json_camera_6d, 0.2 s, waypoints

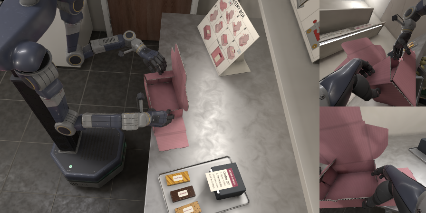R -2 22 1268, 2 -18 98, 99 14 1, 87, tips 15 -1 126, 24 93 127, 2 109 124, -12 100 121, -28 100 105. L -12 -176 1366, 48 82 31, -50 -3 86, 47, tips 14 -15 124, 21 -77 125, 4 -77 125, -13 -77 122, -28 -80 109. Base. Camera 1130, 2 -55 -83
{"right": {"position": [-0.002, 0.022, 1.268], "rotation": [0.135, -0.974, -0.184, 0.991, 0.136, 0.009], "gripper": 0.087, "thumb": [0.015, -0.001, 0.126], "index": [0.024, 0.093, 0.127], "middle": [0.002, 0.109, 0.124], "ring": [-0.012, 0.100, 0.121], "little": [-0.028, 0.100, 0.105]}, "left": {"position": [-0.012, -0.176, 1.366], "rotation": [-0.717, 0.573, -0.397, -0.504, -0.031, 0.863], "gripper": 0.047, "thumb": [0.014, -0.015, 0.124], "index": [0.021, -0.077, 0.125], "middle": [0.004, -0.077, 0.125], "ring": [-0.013, -0.077, 0.122], "little": [-0.028, -0.080, 0.109]}, "base": [0.000, 0.000, 0.000]}

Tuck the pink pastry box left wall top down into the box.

{"right": {"position": [-0.002, 0.023, 1.272], "rotation": [0.142, -0.973, -0.182, 0.990, 0.140, 0.023], "gripper": 0.082, "thumb": [0.015, 0.000, 0.126], "index": [0.021, 0.097, 0.126], "middle": [0.004, 0.099, 0.126], "ring": [-0.012, 0.097, 0.121], "little": [-0.028, 0.097, 0.107]}, "left": {"position": [-0.008, -0.168, 1.369], "rotation": [-0.827, 0.456, -0.328, -0.448, -0.183, 0.875], "gripper": 0.045, "thumb": [0.015, -0.016, 0.124], "index": [0.021, -0.077, 0.125], "middle": [0.004, -0.077, 0.125], "ring": [-0.013, -0.077, 0.122], "little": [-0.028, -0.080, 0.109]}, "base": [0.000, 0.000, 0.000]}
